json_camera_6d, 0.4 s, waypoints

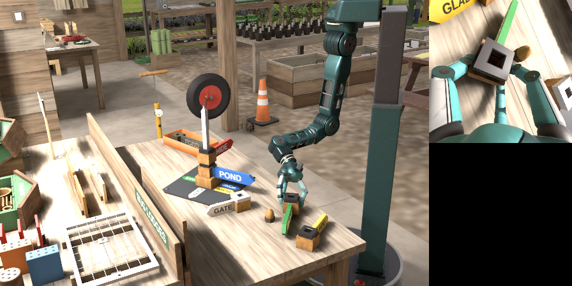R 271 223 1685, -22 90 -39, -94 -9 34, 49, tips 0 -59 155, 16 9 156, -17 10 156. Base. Camera 892, -5 -93 -38
{"arm": {"position": [0.271, 0.223, 1.685], "rotation": [-0.268, -0.437, -0.859, -0.937, -0.088, 0.337], "gripper": 0.049, "thumb": [0.000, -0.059, 0.155], "index": [0.016, 0.009, 0.156], "middle": [-0.017, 0.010, 0.156]}, "base": [0.000, 0.000, 0.000]}

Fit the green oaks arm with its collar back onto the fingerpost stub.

{"arm": {"position": [0.208, 0.092, 1.678], "rotation": [-0.438, -0.470, -0.767, -0.797, -0.193, 0.573], "gripper": 0.033, "thumb": [0.000, -0.026, 0.151], "index": [0.004, 0.002, 0.150], "middle": [-0.009, 0.005, 0.153]}, "base": [0.000, 0.000, 0.000]}
